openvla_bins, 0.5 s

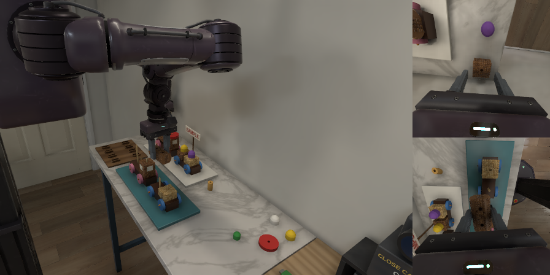R -156 52 921, -4 90 44, -75 26 -60, 42. L -206 -74 1395, 2 88 47, -60 -37 71, 59. Base. Camera 604, 4 -90 -43

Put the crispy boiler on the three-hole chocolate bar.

67 86 176 128 141 135 92 128 128 128 128 128 128 137 128 128 128
